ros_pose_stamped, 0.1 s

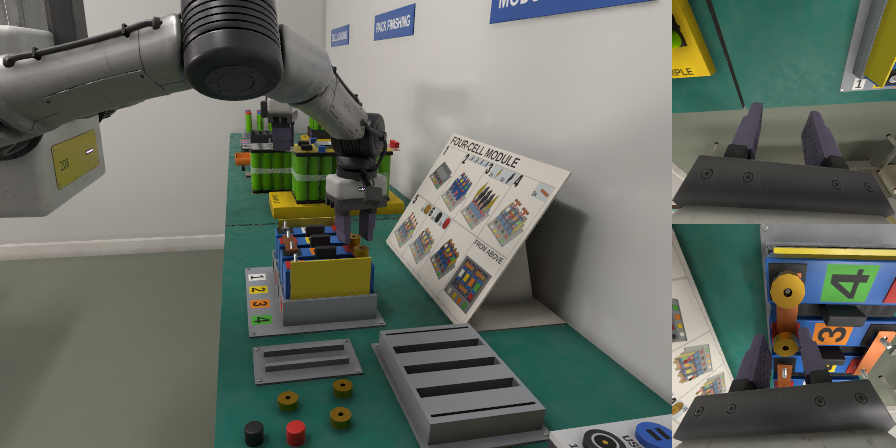R 569 -115 880, 0 0 -100, -97 -25 0, 33. L 460 199 989, 0 0 -100, -20 -98 0, 46. Base. Camera 413 -902 1164, 15 94 -32, 99 -15 2
right_pose: {position: {x: 0.5689, y: -0.1146, z: 0.8803}, orientation: {x: -0.791, y: 0.612, z: 0.001, w: 0.001}}
right_gripper: {position: 0.0327}
left_pose: {position: {x: 0.4597, y: 0.1994, z: 0.9891}, orientation: {x: -0.995, y: 0.101, z: -0.001, w: 0.000}}
left_gripper: {position: 0.0459}
base: {forward: 0.0000, left: 0.0000, turn_left: 0.000}

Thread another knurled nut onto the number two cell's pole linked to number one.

right_pose: {position: {x: 0.5689, y: -0.1146, z: 0.8893}, orientation: {x: -0.794, y: 0.608, z: 0.001, w: 0.001}}
left_pose: {position: {x: 0.4599, y: 0.1993, z: 0.9892}, orientation: {x: -0.995, y: 0.101, z: -0.002, w: 0.000}}
